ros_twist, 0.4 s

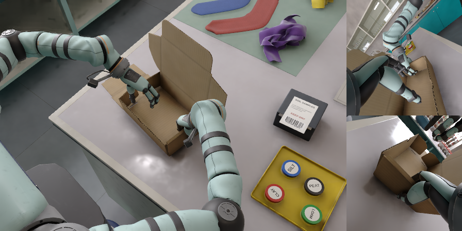R 517 -86 22, -2 -14 -99, 10 99 -14, 3, tips 13 32 103, 18 48 104, 4 49 103. L 473 38 132, 4 -24 -97, -36 90 -24, 55, tips 12 9 103, 18 -59 105, 4 -58 105. Base. Camera 140 -480 924, 37 44 -82, 71 -70 -6

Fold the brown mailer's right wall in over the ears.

right_twist: {linear: {x: 0.000, y: 0.000, z: 0.000}, angular: {x: 0.00, y: 0.00, z: 0.00}}
right_gripper: {position: 0.000}
right_thumb: {thumb_x: 0.000, thumb_y: 0.000, thumb_z: 0.003}
right_index: {index_x: 0.000, index_y: 0.003, index_z: 0.003}
right_middle: {middle_x: 0.000, middle_y: -0.001, middle_z: -0.002}
left_twist: {linear: {x: -0.021, y: -0.161, z: -0.045}, angular: {x: 0.02, y: -0.08, z: -0.38}}
left_gripper: {position: 0.041}
left_thumb: {thumb_x: 0.000, thumb_y: -0.032, thumb_z: 0.001}
left_index: {index_x: 0.000, index_y: 0.000, index_z: 0.000}
left_middle: {middle_x: 0.000, middle_y: 0.000, middle_z: 0.000}
cmd_vel: {linear: {x: 0.000, y: 0.000}, angular: {z: 0.000}}
